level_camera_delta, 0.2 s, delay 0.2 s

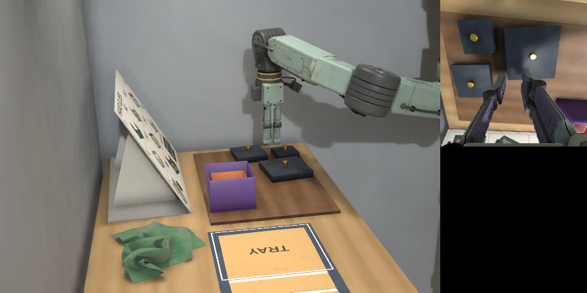R 112 514 1490, -1 100 0, 21 0 -98, 25. Base. Camera 620, -1 34 94, 100 4 0

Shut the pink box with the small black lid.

R542520574500497499500 B500500500
